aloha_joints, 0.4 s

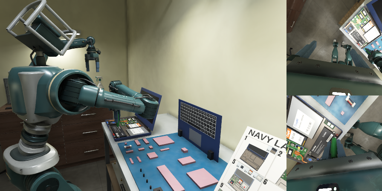R joints 69 37 -72 121 -102 103 150, 367 -116 128, 1 0 -100, -94 -33 -1, 17. L joints 142 37 -124 80 -52 99 -146, 472 249 407, 0 0 -100, 0 -100 0, 110. Torso joints 407. Base. Camera -288 -839 490, 76 61 -21, 62 -78 -1
[2.470, 0.644, -2.157, 1.401, -0.907, 1.724, -2.544, 1.00, 1.199, 0.650, -1.250, 2.107, -1.788, 1.792, 2.620, 0.15, 0.407, 0.000, 0.000, 0.000]

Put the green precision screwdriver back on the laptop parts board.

[2.470, 0.645, -2.157, 1.401, -0.907, 1.724, -2.544, 1.00, 1.266, 0.643, -1.294, 2.074, -1.747, 1.762, 2.506, 0.00, 0.406, 0.000, 0.000, 0.000]
